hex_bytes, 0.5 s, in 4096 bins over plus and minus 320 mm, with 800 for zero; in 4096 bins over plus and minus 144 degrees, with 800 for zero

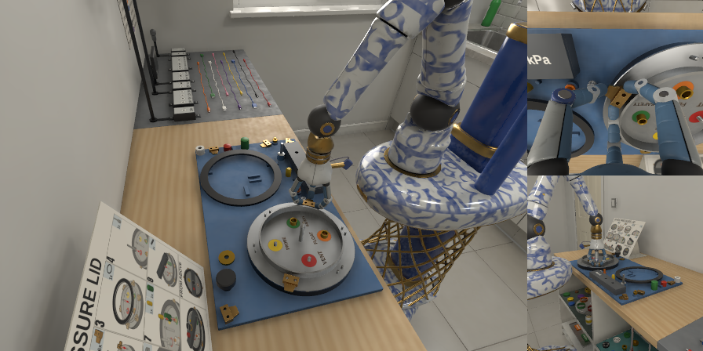R 144 584 587, 0 100 -1, -27 -1 -96, 32, tips 0 -21 145, 22 10 146, -23 10 145. Base. Camera 639, 2 64 76, 100 -3 0

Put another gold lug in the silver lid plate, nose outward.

7FE7FB822800800800BFF8007D380A83C8238147CE81E810800800800
